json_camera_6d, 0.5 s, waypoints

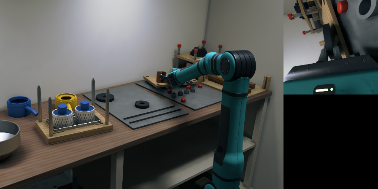R 202 -99 2141, 5 -5 100, -8 100 5, 16. Base. Camera 749, 6 -93 -36
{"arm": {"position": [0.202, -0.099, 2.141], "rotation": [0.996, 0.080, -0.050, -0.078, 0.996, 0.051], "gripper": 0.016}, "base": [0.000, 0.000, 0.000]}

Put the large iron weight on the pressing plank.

{"arm": {"position": [0.203, -0.186, 2.130], "rotation": [0.996, 0.080, -0.050, -0.074, 0.990, 0.121], "gripper": 0.000}, "base": [0.000, 0.000, 0.000]}
